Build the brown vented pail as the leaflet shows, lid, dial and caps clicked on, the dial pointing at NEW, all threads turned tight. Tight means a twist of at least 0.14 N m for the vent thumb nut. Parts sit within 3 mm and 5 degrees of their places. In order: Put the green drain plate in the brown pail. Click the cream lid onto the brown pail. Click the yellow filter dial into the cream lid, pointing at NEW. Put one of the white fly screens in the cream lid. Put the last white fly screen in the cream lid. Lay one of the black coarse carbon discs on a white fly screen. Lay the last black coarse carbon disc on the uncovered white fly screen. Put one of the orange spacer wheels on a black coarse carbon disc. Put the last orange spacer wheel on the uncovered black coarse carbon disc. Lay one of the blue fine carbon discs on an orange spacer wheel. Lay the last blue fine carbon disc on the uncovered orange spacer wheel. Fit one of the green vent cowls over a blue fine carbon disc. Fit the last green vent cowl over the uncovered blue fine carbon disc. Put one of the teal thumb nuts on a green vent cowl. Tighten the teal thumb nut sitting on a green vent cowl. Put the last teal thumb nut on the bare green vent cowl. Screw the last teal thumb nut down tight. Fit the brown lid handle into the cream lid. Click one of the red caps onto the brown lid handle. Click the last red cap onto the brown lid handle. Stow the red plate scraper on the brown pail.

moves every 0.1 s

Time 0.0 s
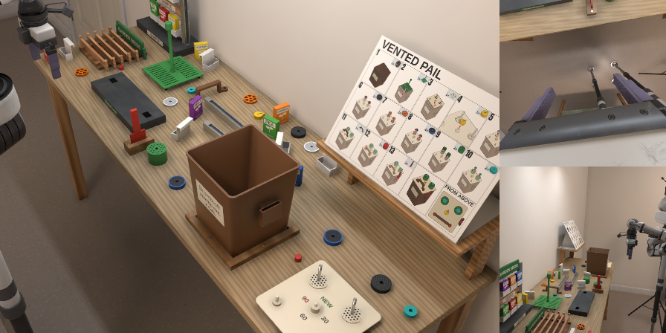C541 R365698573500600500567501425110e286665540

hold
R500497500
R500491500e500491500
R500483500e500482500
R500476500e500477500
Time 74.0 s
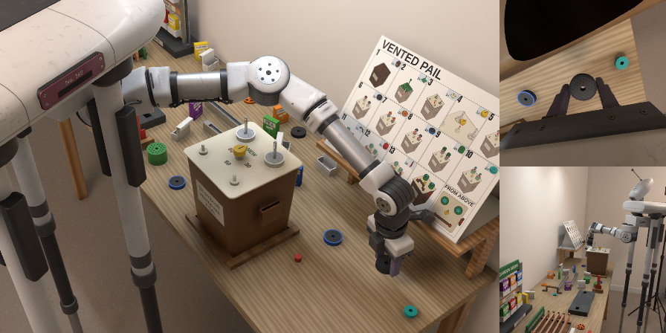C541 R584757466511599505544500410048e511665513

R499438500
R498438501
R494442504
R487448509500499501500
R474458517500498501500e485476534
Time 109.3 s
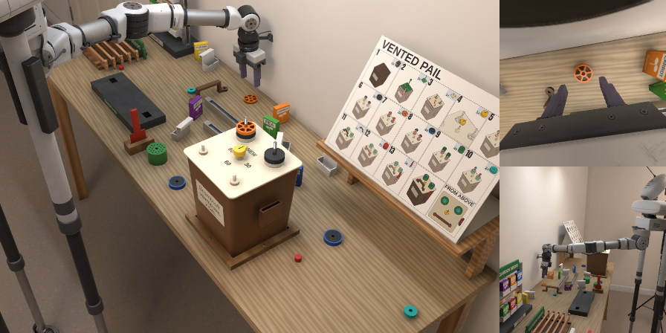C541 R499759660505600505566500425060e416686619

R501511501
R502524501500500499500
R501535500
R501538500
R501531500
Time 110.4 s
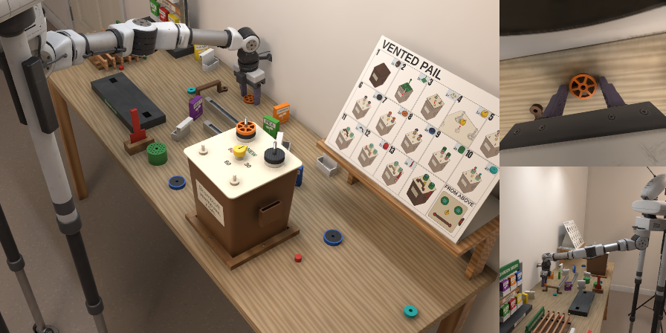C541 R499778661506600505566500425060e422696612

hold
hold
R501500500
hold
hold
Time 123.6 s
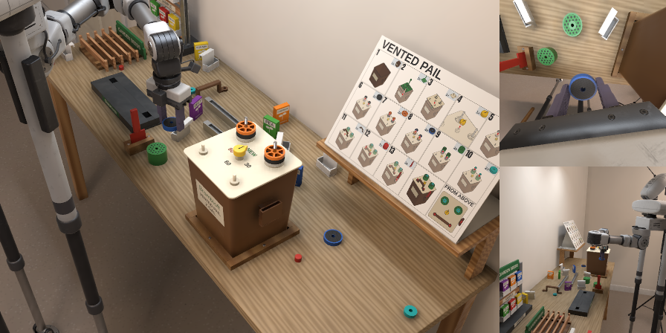C541 R450723551501600500583499444048e402665627

R500437500e499472496
R500442500
R501449500
R501462500
R500475500
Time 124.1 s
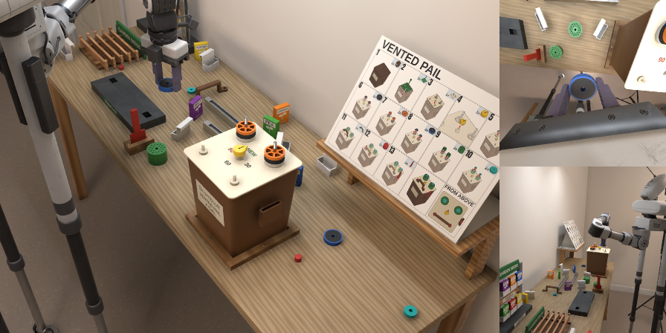C541 R450694551501600500583500444048e401652625

R501488500
R501496500
hold
hold
B500499500
B499495500
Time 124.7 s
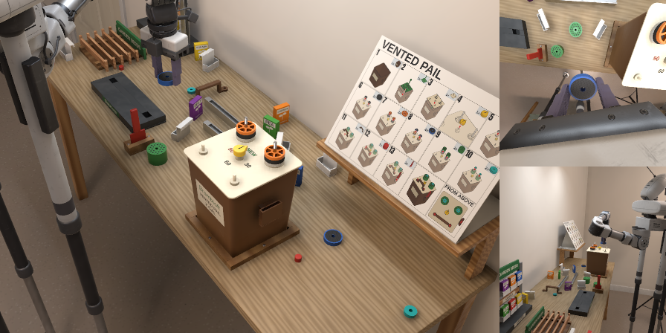C541 R450691551500600500583500445048e401650624

B498490500
B497485500
B496481500
B496476500
B495472500
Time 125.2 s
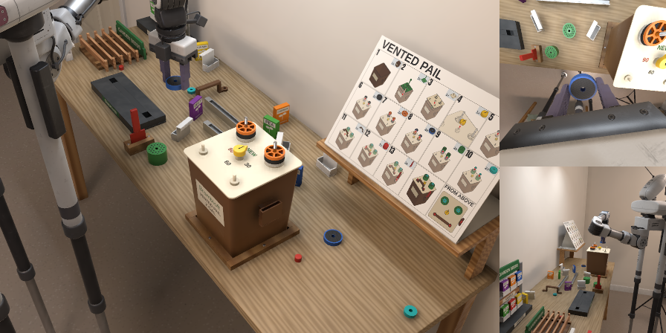C541 R456691546501600500583500445048e408650619

B494468501
B493465501
B493462500
B492460500
B492459500
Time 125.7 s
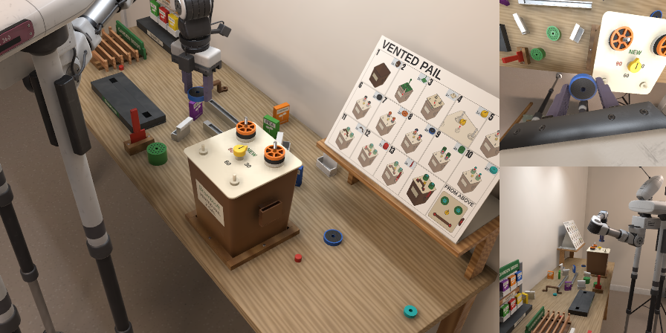C541 R472691533500600500583500445048e423650606

R500500500 B492458500
B492457500
B492457501
B492457501
B492458500
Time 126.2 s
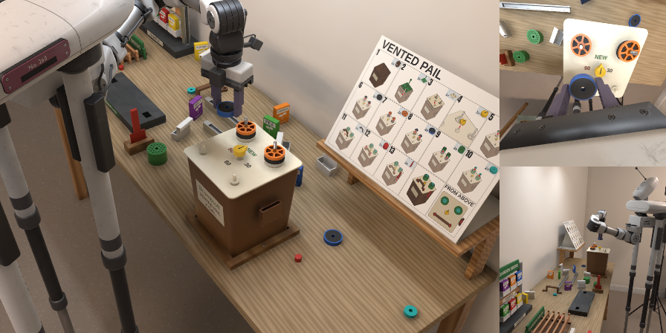C541 R490691518500600500583500445048e441650591

B492461500
B493464500
B494466501
B494469501
B495473500
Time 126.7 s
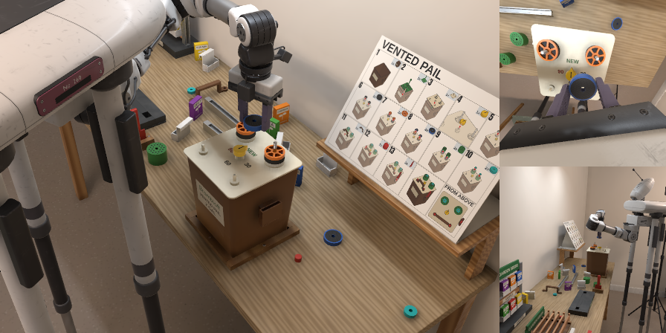C541 R505691506500600500584500445048e456650579

B496478500
B497482500
B497487500
B498492500
hold
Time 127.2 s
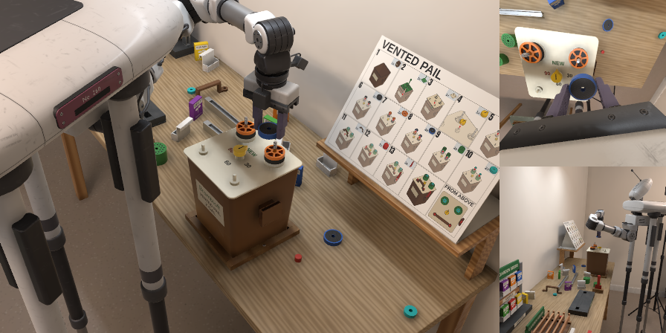C541 R512691500500600500583500445048e463650573

hold
hold
hold
hold
R503500504500498500500
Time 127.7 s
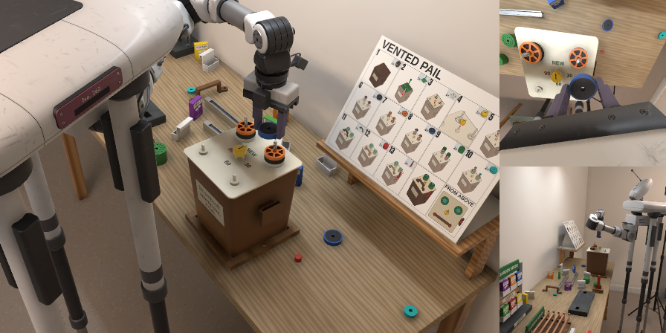C541 R512691500500600500583500445048e463650573

R505501509500495500500
R507501512500492500500
R508503513500490500500
R509510514500490501500
R508516512500492500500
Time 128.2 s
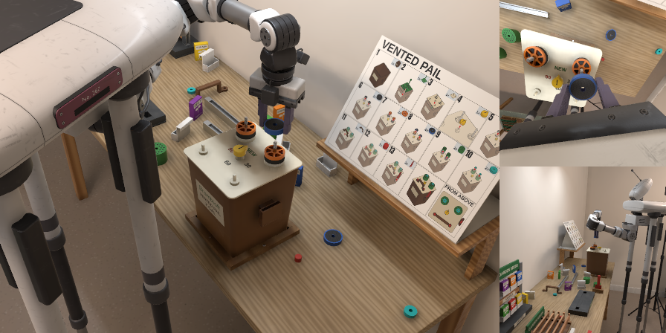C541 R516693506500600500591500458048e460651575

R505516507500496500500
R501511502
R500507500
R500504500
hold
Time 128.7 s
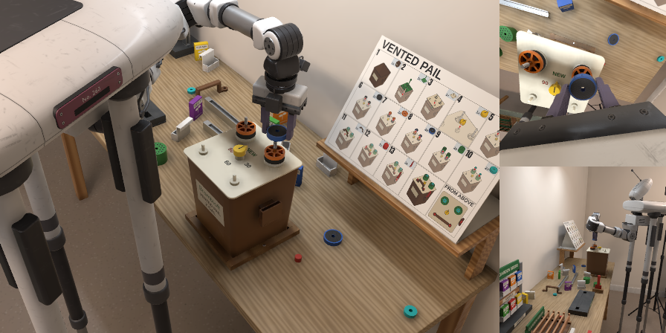C541 R517699508500600500592500461048e460654575

R500501500
hold
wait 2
R499501500
R498503499
R498505499
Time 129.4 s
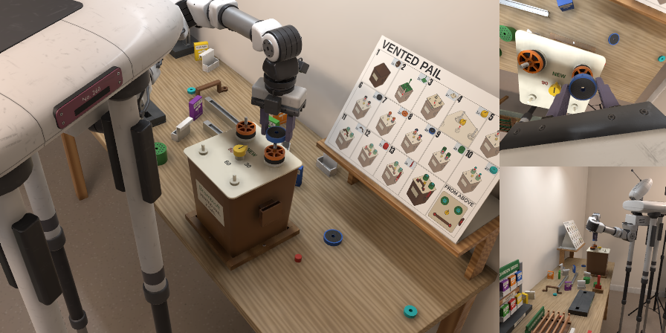C541 R516700508500600500592500461048e459654576

R499507499
R499508499
R499509500
R500511500
R500514500
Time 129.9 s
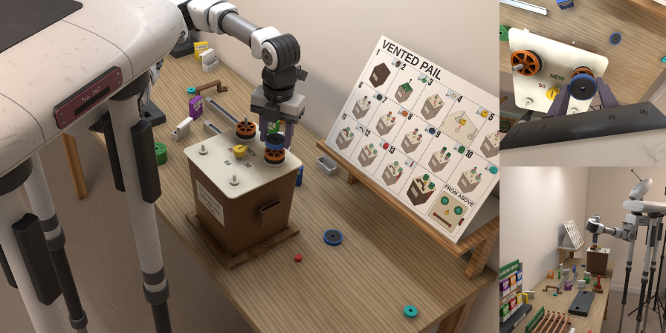C541 R516705508500600500592500461048e459656576

R500514500
R500512500
R500509500
R500505500
R500502500
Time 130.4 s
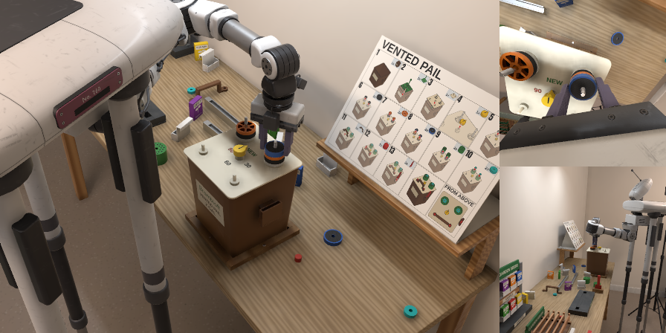C541 R516710508500600500592500461048e459659577

hold
hold
R500500500500499500512
hold
R500500500500500500500
hold
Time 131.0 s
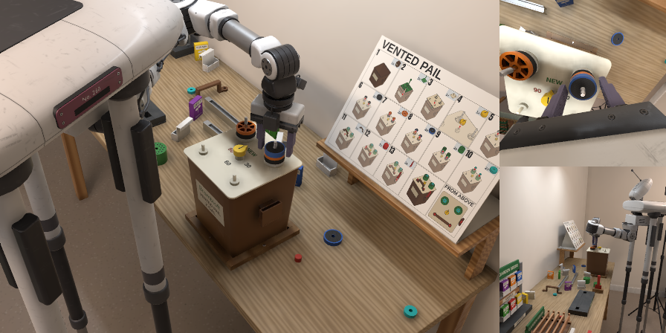C541 R516710508500600500592500461060e459659576

hold
hold
R500498500
R500491500
R501482500
R504475500
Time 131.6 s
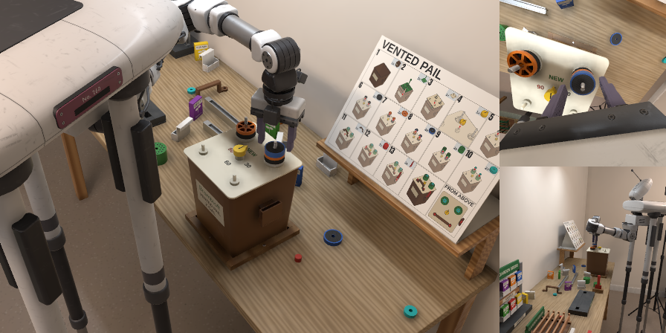C541 R516705508500600500592500461060e459657576

R510474499501500499500
R521480497504501498500
R532488495507501497500
R545496493511501495500
R554502492515502493500
